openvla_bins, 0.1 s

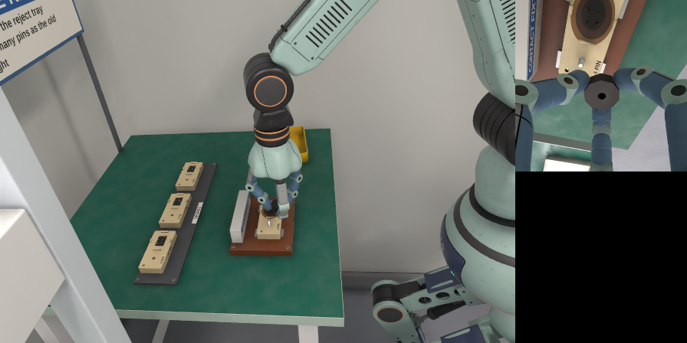R 40 65 758, 10 81 58, 94 12 -33, 23, tips 0 -20 146, 19 9 146, -16 10 146. Base. Camera 1376, -10 -81 -58

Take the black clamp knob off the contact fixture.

140 130 127 132 158 149 15 128 128 128 128 128 128 128 128 128 128 128 128
